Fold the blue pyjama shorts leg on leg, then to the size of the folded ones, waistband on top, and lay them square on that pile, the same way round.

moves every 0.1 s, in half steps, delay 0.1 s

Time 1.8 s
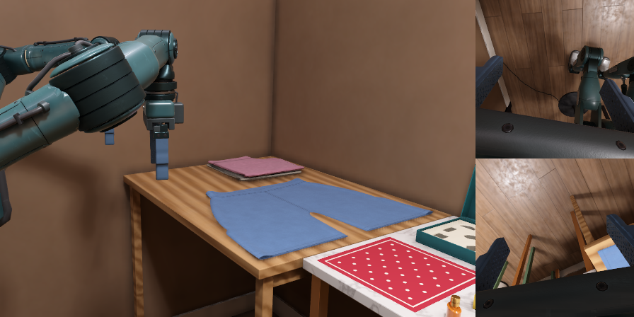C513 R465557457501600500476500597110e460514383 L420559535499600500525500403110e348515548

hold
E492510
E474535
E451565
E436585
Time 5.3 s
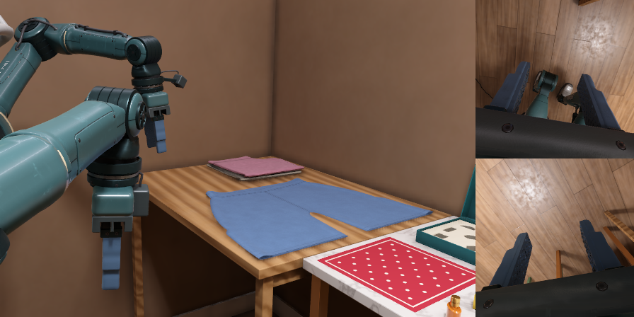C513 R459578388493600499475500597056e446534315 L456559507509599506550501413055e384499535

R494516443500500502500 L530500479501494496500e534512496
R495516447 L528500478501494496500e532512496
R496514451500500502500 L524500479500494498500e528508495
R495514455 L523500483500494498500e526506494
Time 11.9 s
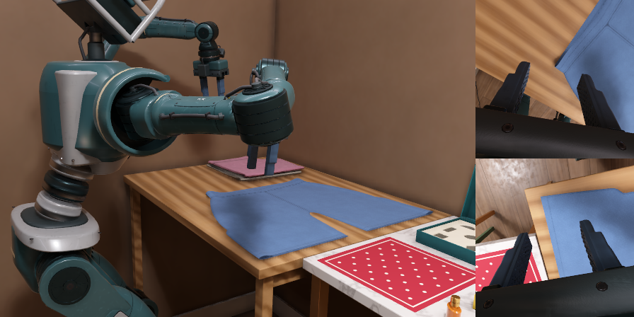C513 R514569503491599495445500583056e510527432 L480544630509599512580500440055e402487640

hold
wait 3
B500497500
B500491500
B500483500
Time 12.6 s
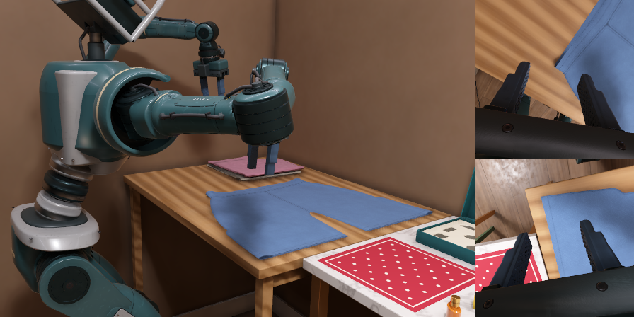C513 R515569502491599495445500583056e510527432 L481544630509599512580500440055e403487639

B500477500
B499472500
B499469500
B500467500
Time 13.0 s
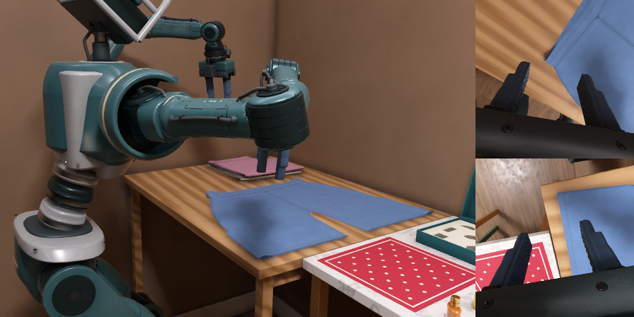C513 R521569492491599495445500583056e517527421 L487544619509599512580500440055e409487628

B500468500
B500471500
B500476500
B500482500
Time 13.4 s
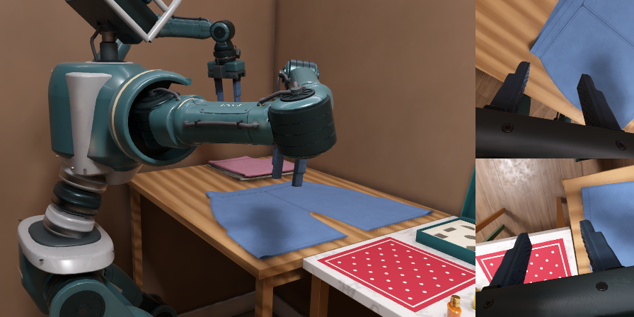C513 R528569482491599495445500583056e523527412 L494544609509599512580500440055e415487620

B500489500
hold
hold
B500500500
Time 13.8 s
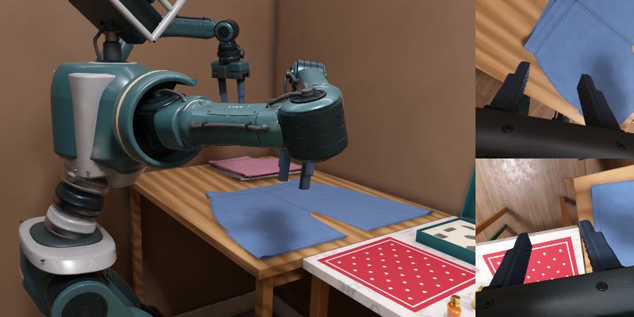C513 R530569478491599495445500583056e526527408 L496544606509599512580500440055e418487615

L499500502
L496500505
L490500515503500500500
L483498525e480494499
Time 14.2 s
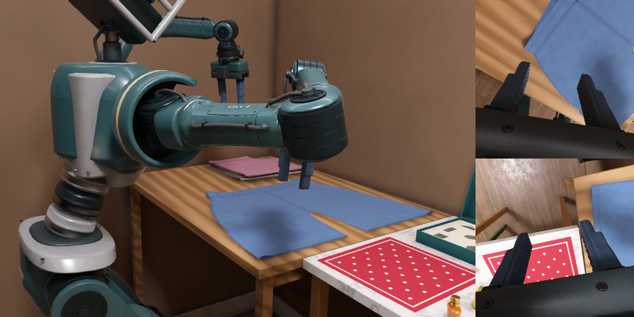C513 R530569478491599495445500583056e526527407 L496544607509599512580500440055e418487615

L475498531504498501500e471492497
L467500540504498501500e464494500
L458502549504498501500e458496502
L452502553506498502500e450498501
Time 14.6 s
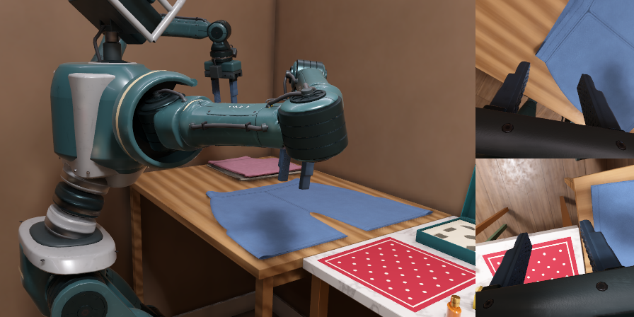C513 R530569478491599495445500583056e526527407 L489544615508598515581502441055e412486615

L445504556506500502500e443500500
L438508555504500501500e436504500
L430514554e432508499
L426520551499502502500e432514499
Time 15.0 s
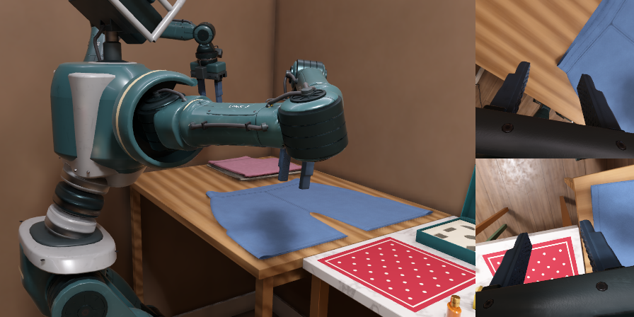C513 R530569478491599495445500583056e526527407 L475546628508598518581504442055e396487616

L425528545497504500500e429522499
L425536535496506499500e429528499
L427544523493508499500e432536499
L433554513490512500500e435544501
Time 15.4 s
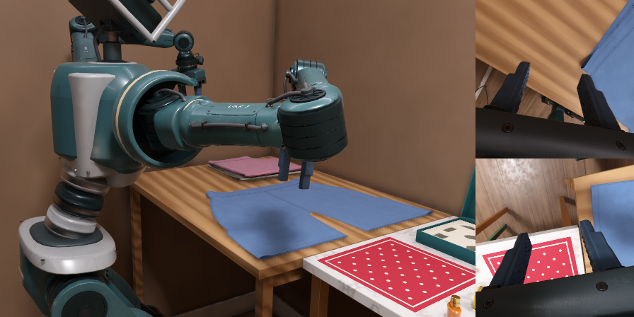C513 R530569478491599495445500583056e526527407 L459554635510599513578501437055e380494616

L442562502487516497500e439552502
L451566491485520496500e443560503
L463570483485526496500e454568506
L475572477485532493500e464576510
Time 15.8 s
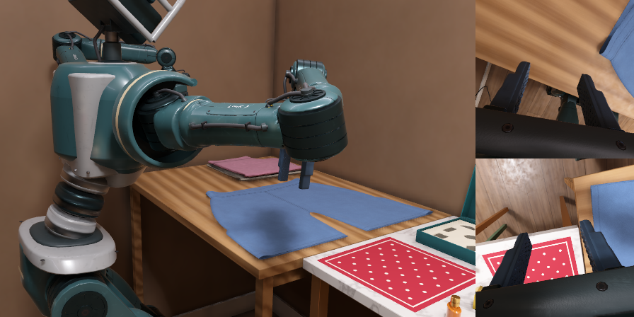C513 R530569478491599495445500583056e526528407 L448568633514599501567491426055e367507617

L489570476488538493500e477586515
L503566474491544492500e492592519
L516564474492550494500e505594522
L526558475497556495500e524590524
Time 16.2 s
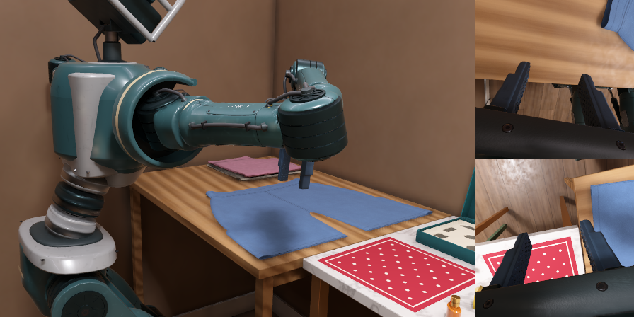C513 R530569478491599495445500583056e526527407 L448581628519598489543481411055e364522619

L536550475499558494500e538586526
L544544474504560495500e551574526
L551536472505562497500e562562525
L556528468508564496500e574554523
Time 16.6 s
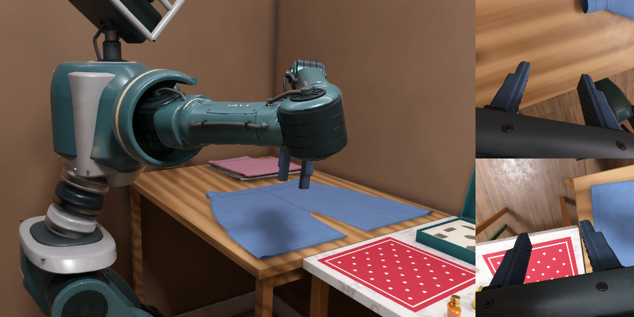C513 R530569478491599495445500583056e526527407 L458592622515597481493482402055e375543626

L556522468510562498500e576540520
L554516472513560500500e573528518
L551508475513556500500e571520514
L547504476514552501500e568510511
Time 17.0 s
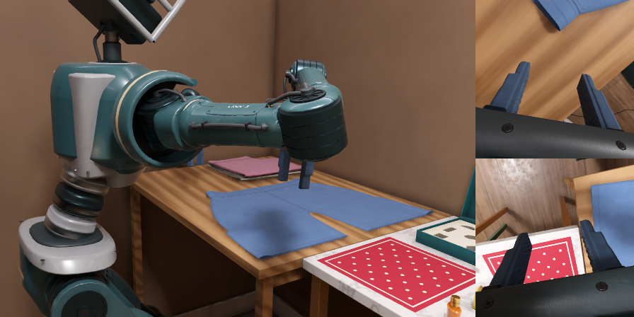C513 R530569478491599495445500583056e526527407 L469596616508598483454489412055e387550629

L542500480514548501500e563504507
L538496482514542501500e557498505
L533496485514536501500e549496503
L527496489512530502500e542492503
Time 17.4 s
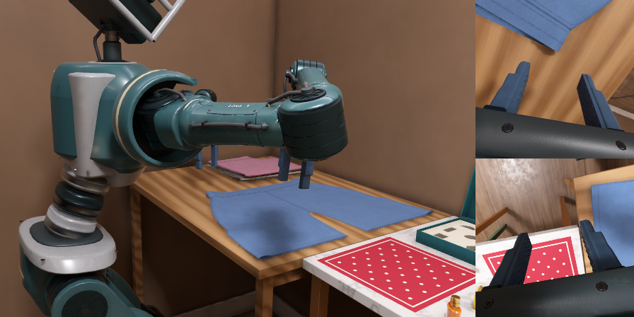C513 R530569478491599495445500583056e526527407 L478595612502600494424498435055e404551631

L521494494509524502500e532490502
L515494497509516502500e526496500
L511498496504510501500e516496500
L504500498502506501500
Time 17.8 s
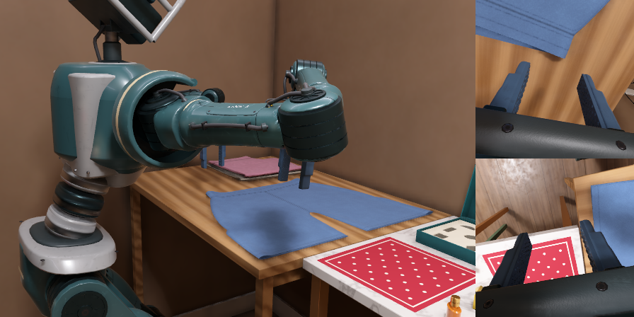C513 R530569478491599495445500583056e526527407 L482594611500600500416500446055e410549631

hold
hold
R497504503500508500500
R494508508500516500500
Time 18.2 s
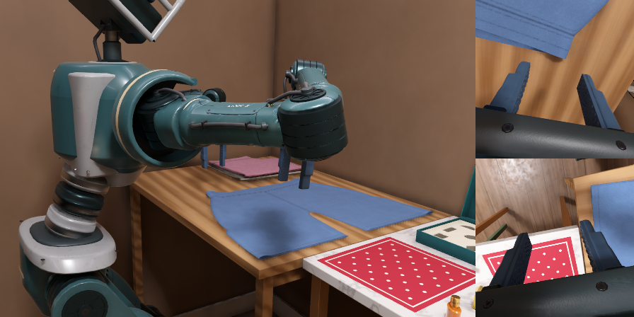C513 R530570478491599495447500585056e526527407 L482594611500600500416500447055e410549631

R492512509498520499500
R493514512500522497500
R492516514500524497500
R490516512500526500500
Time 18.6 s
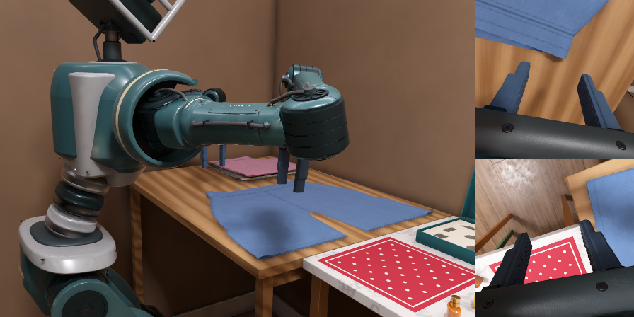C513 R528573481492600496462501592056e527527409 L482594611500600500416500446055e410549631

R490516512500528500500
R490518515500530497500
R489520517500532497500
R488520518500534497500
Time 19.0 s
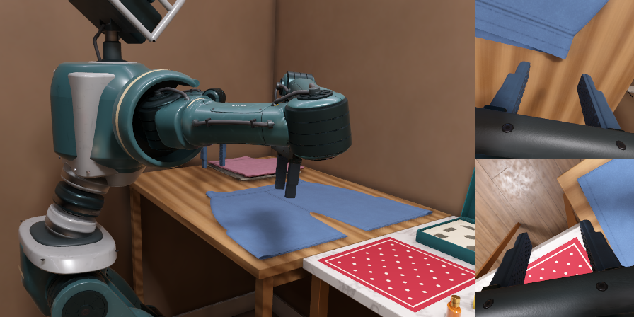C513 R526577484493600498484501599056e529528411 L482594611500600500416500446055e410549631

R486520517498536499500
R486522517498536499500
R488522518500536497500
R488522518500538497500
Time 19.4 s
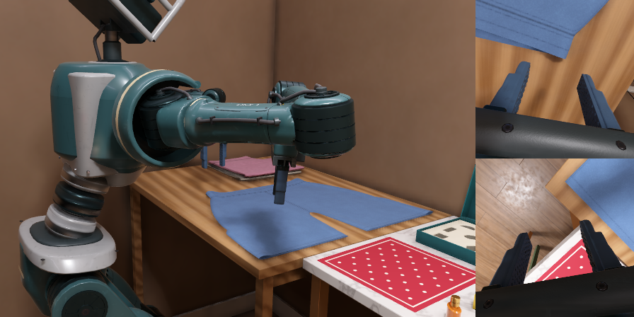C513 R523581488494600499511502599056e531528414 L482594611500600500416500446055e410549631

R488522518500538497500
R488522518500538497500e512496517
R488522518500538497500e512494520
R488522518500536497500e513498518
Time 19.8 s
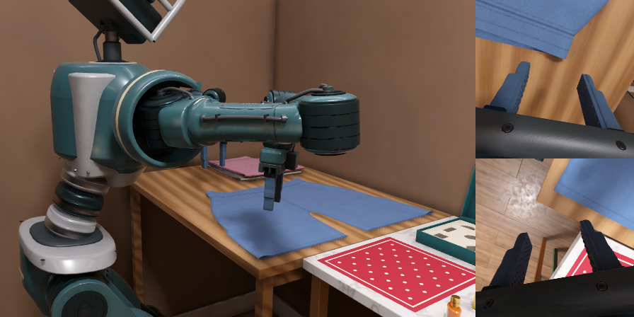C513 R520586492496600500539502592056e534527418 L482594611500600500416500446055e410549631

R486522517498536499500
R487520516498536499500
R490518515500532497500
R490518515500530497500
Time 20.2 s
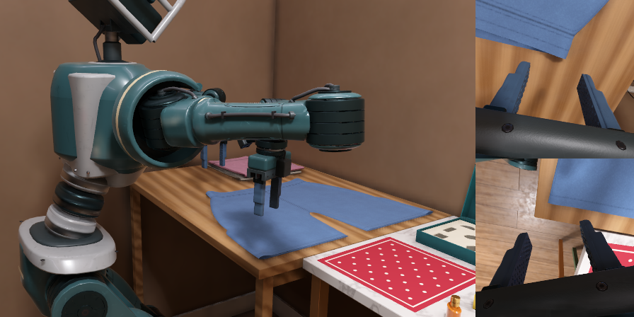C513 R518591496498600500562502579056e537528423 L482594611500600500416500446055e410549631

R490518515501530498500
R490516512500528500500
R491514511498526499500
R493514512500524497500
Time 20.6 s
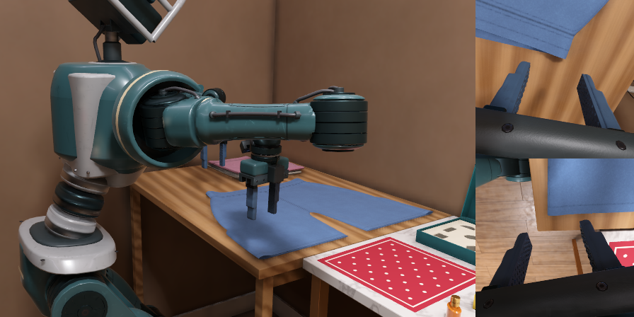C513 R516595499499600500577501564056e540529428 L482594611500600500416500446055e410549631

R494514511500520497500
R494510508500516500500
R496504505500510500500
hold
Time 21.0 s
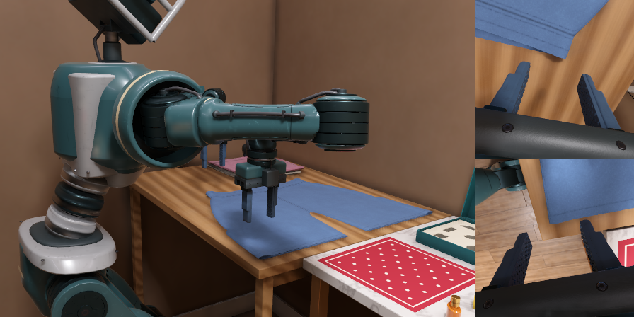C513 R514597501500600500584500554056e541530431 L482594611500600500416500446055e410549631

hold
R501508498 L501508498
R503516500e501500498 L501518498
R503522500 L501526498
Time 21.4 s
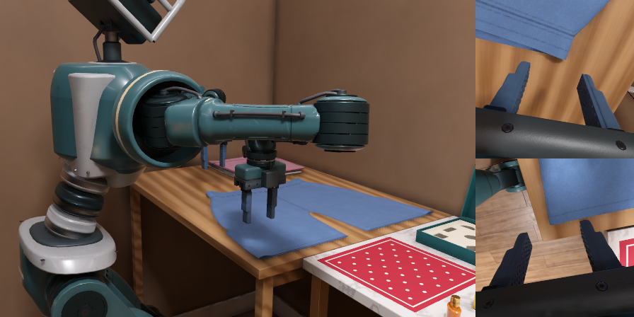C513 R514598501500600500584500554056e541530431 L482596610500600500416500446055e410549631

R502526501 L501528498501500498500
R502530501 L500532497
R503530500 L500536497
R503532500 L500538497
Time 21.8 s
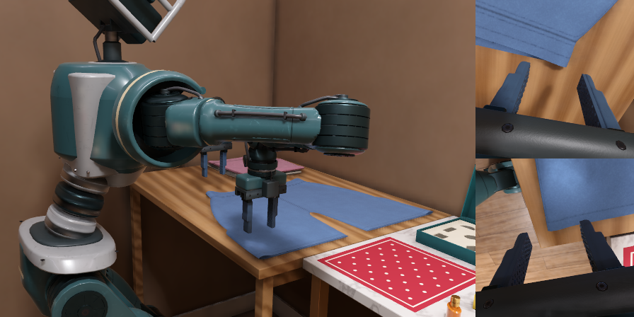C513 R515605501500600500584500554056e541533432 L482603610500600500416500446055e410552630

R503534503 L500538497
R502534501 L501536498
R503532500 L501536498
R503528500 L500534497
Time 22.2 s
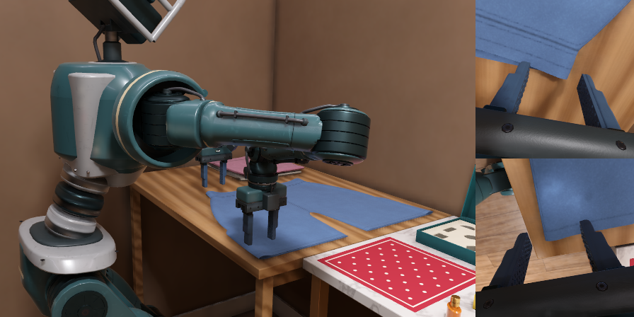C513 R515611501500600500584500554056e542536433 L482610609500600500416500446055e410555630

R503526500 L500530497
R502522501 L501524498
R502518501 L501520498
R500510500 L500512497
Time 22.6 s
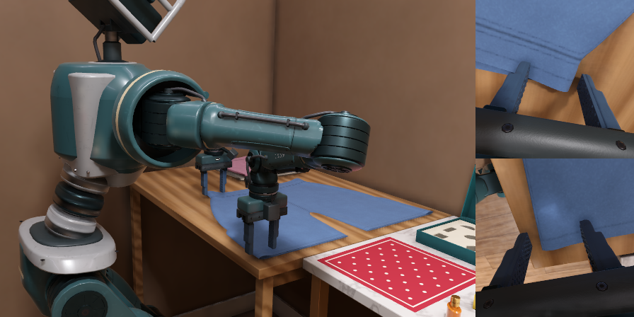C513 R516617501500600500584500554056e542538434 L482616609500600500416500446055e410557629

hold
R500500500 L500500500
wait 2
R500502500 L500502500
R500506500 L501506498
R500508500 L501508498
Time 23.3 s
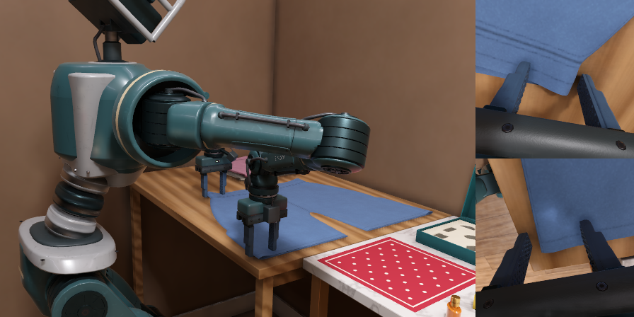C513 R516618501500600500584500554056e542539434 L483618609500600500416500446055e410558629

R500508500 L501510498
R500508500 L501510498
R500508500 L500512497
R500508500 L500512497
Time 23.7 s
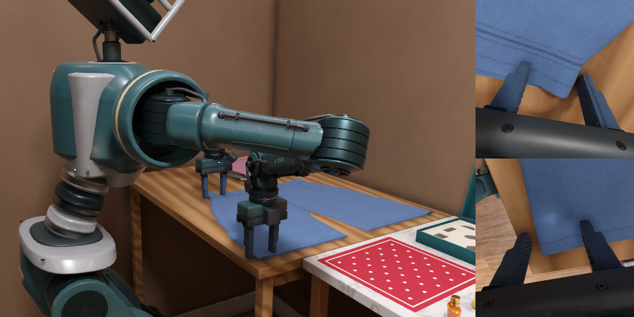C513 R516619501501600500584499554055e542540435 L483619608501600501416501446054e410558629

hold
hold
hold
R500506500499500502487 L500508497497500503487
R500504500
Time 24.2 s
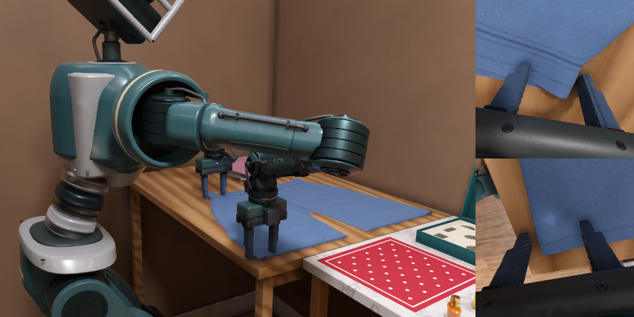C513 R516619501501600500584499554055e542540435 L483619608501600501416502446055e410558629

R498504499499500504500e500496503
R497504497499500504497e501494498 L495506496
hold
hold
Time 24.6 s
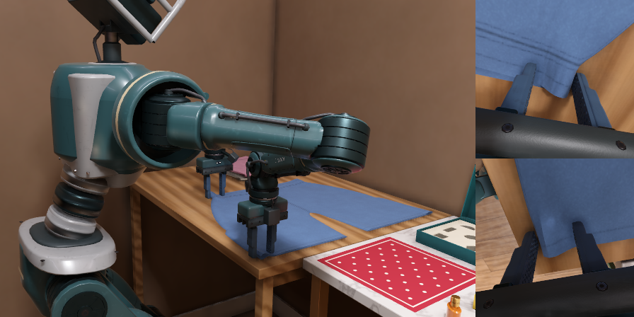C513 R516619501501600501584499554040e542539435 L483618608501600501416502446042e410559629

hold
hold
R497504497499500502490 L496508499499500502490
R497504497499500502490 L496508499499500502490
R497504497499500502496 L496508499499500502490
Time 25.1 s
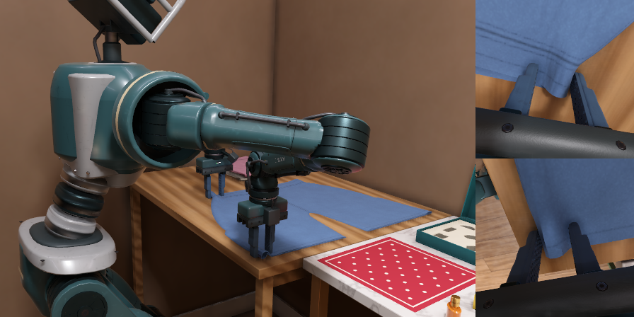C513 R516619501501600501584499554030e542539435 L483618608502600501416502446032e410559629

hold
hold
R500504497 L497508497499500504500
hold
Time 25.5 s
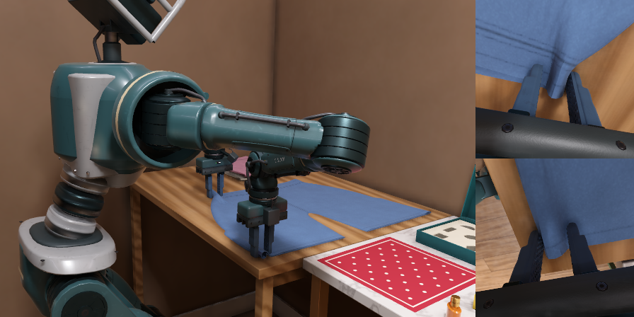C513 R516619501501600501584499554028e542539435 L483618608502600501416502446028e410559629

hold
R498504499497500500490 L494508498499500502490
R498504499497500500490 L496508499499500502490
R500504497499500502490 L496508499497498503490
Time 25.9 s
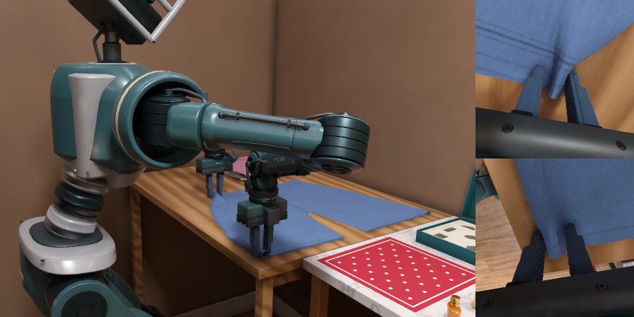C513 R516619501501600500584499554018e542539435 L483618608502600501416502446019e410559629

hold
hold
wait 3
R500504497499500502493 L496508499500500503492
R500504497499500502493 L496508499500500503492
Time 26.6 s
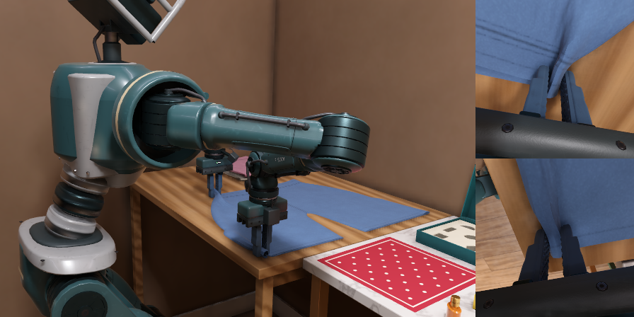C513 R516619501500600501584499554014e542539435 L483618608501600500416501446015e410559629

R498506499499500502494 L496508499499500502493
R498506499497500500494
R498508499499500502495
hold
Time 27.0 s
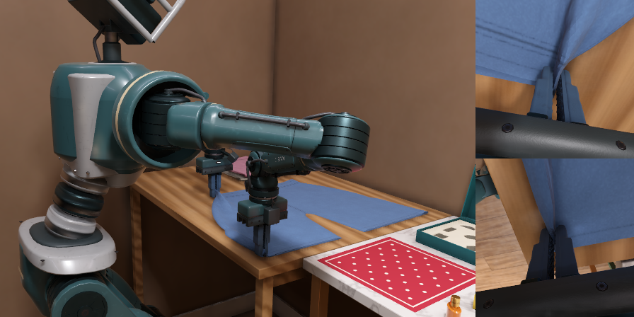C513 R516619501500600500584500554004e542539435 L483618608502600500416502446007e410559629

hold
hold
R500506497498500499490
hold
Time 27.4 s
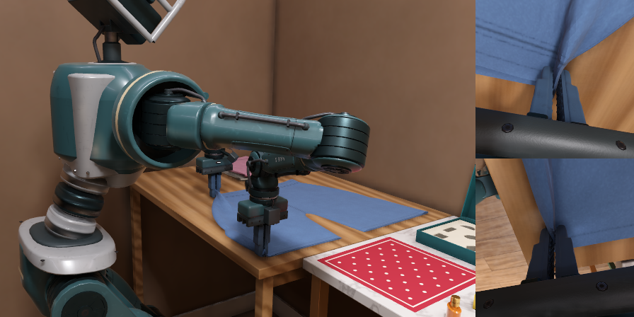C513 R516619501500600501584499554004e542539435 L483618608502600500416502446007e410559629

hold
R500506497499500502500
hold
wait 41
R500488500 L500496500
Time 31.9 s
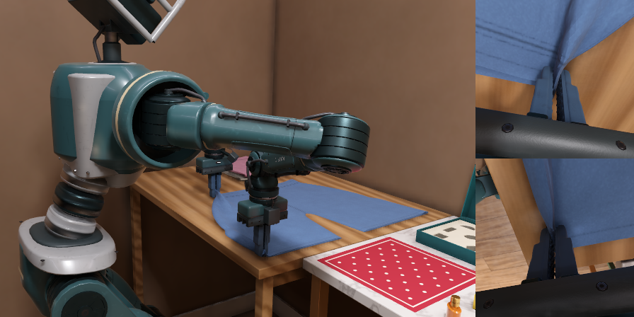C513 R516619501500600501584499554004e542539435 L483618608502600500416502446007e410559629

R503470503 L502486501
R506460502 L503478503
R507460503 L505476504
R509460505 L505476504
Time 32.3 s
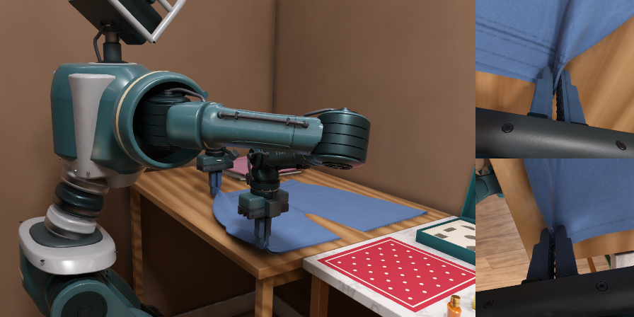C513 R517613502500600500584500554004e542537434 L484616608501600500416501446006e411558629

R509458508 L505476504
R512456507 L506476505
R515454510 L509476505
R517454511e500472503 L511474506e510484503
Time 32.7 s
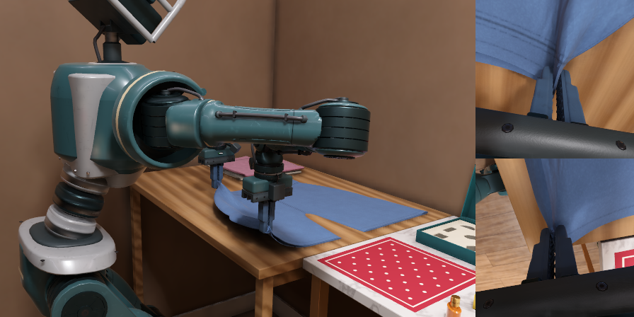C513 R520603503500600500584500554004e542532433 L485610609501600500416501446006e412556629

R518454512 L511472506
R521454512 L511474509
R524452514 L512474507
R525452517 L514474509
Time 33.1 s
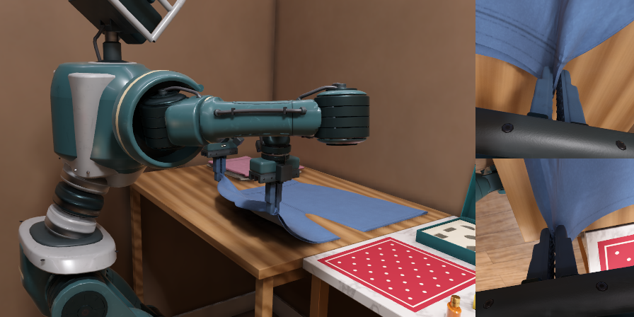C513 R524592506500600500584500554004e541526434 L488604611500600500416501446006e415553630

R526454519 L515474510
R531454520 L517474511
R532454521 L517474511
R534456522 L518476512
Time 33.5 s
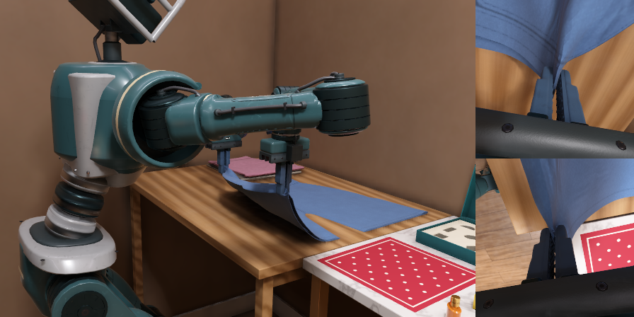C513 R530582510500600500584500554004e542523436 L491598613500600500416501446006e418551630

R534458522 L518476512
R535460523 L520476514
R537462525e501476521 L520478514
R538464526e501478524 L520480514
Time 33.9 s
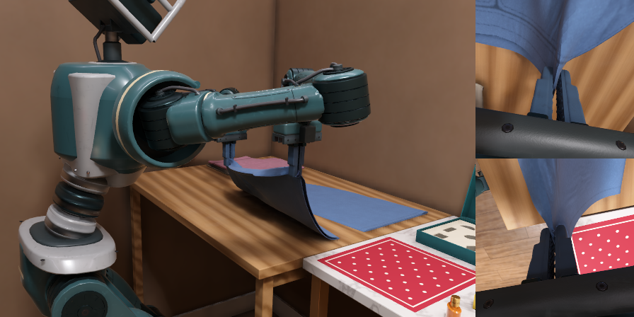C513 R538573515500600500584500554004e542519441 L495593616500600501416501446006e422549629

R540464527 L523480513
R541468525 L521482515
R541470526 L521484515
R540474527 L521486515
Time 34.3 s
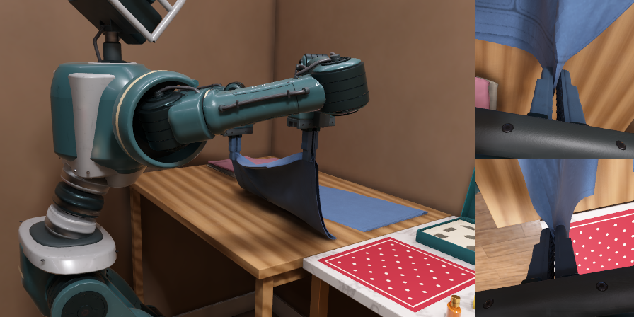C513 R545566520499600500584501554004e543516445 L500589618500600501416500446006e426548629

R540476527 L521488515
R541480525 L521488515
R541482526 L523490513
R538486526 L521492512
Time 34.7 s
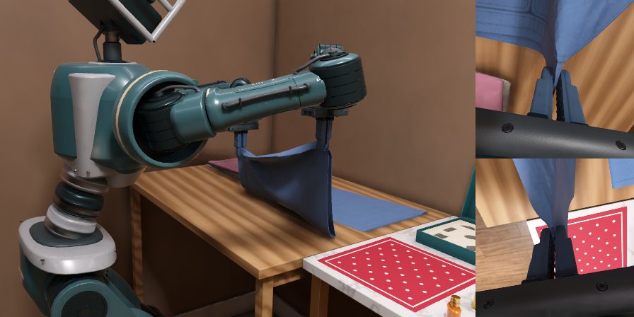C513 R555560527499600500584501554004e543514454 L505586622500600501416501446006e432546627

R537488525 L520494514
R535490523 L520494514
R535490523 L518494512
R534494522501500498500 L517496511
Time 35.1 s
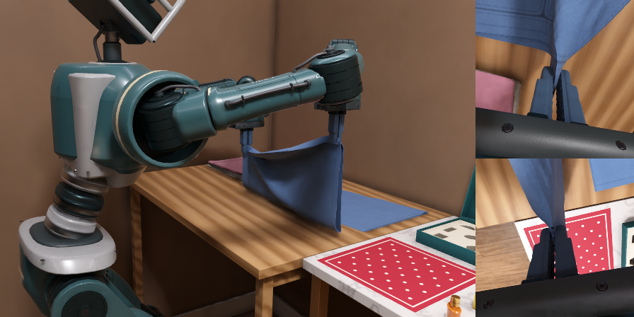C513 R563557532499600500584501554004e543514462 L510584625500600501416501446006e436544626

R531496520 L516498513
R529496518 L517498511
R526498516 L515498510
R515500510
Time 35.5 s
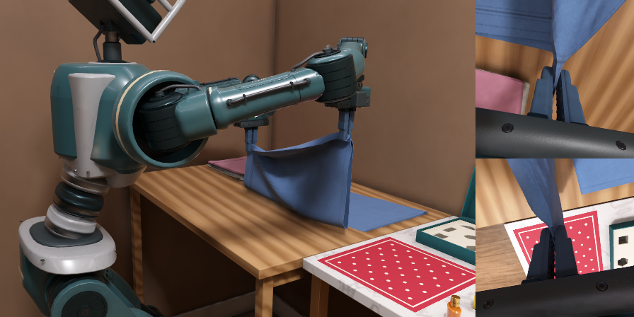C513 R570556536500600500584500554004e543514468 L513584627500600501416501446006e440544624

hold
R500498500
hold
hold
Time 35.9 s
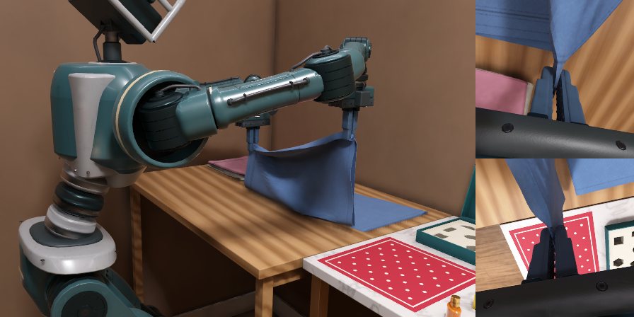C513 R571556537500600500584500554004e543514468 L514584628500600501416501446006e440544624

hold
hold
R500500497 L501500498
R498500493 L501500496498502499500 B502501501
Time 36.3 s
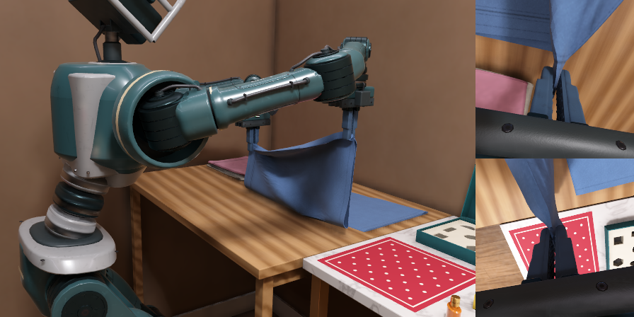C513 R571556537500600500584500554004e543514468 L514584628500600501416501446006e440544624

R497498487 L500500490 B503502502
R500498484500502500500 L500500487 B505503503
R496500479 L502500481 B506504504
R495500475500502500500 L502498478499502502500 B507505504
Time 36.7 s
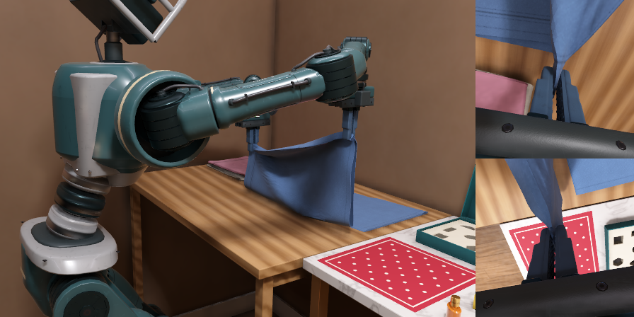C513 R571556537500600500584500554004e544514468 L514584627501600500416501446006e439544626

R496500471e500492469 L502500476 B508506505
R496500468499502502500e498494465 L502500473500502500500 B509507506
R494500466499504502500 L502500470500504500500 B510507507
R493500462 L504500467 B510507507
